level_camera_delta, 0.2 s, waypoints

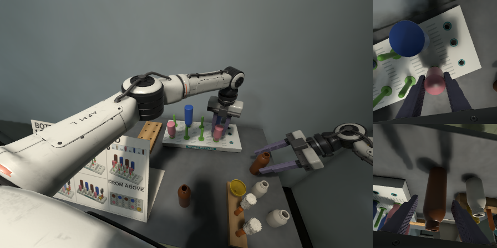R 298 477 279, -70 71 10, -14 0 -99, 72. L 151 457 428, 0 100 0, 93 1 -36, 39. Base. Head 20 44. Camera 561, 0 70 72, 100 0 0

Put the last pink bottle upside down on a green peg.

R501500500500500500460 L500503500499500500519 B500500500 E500500
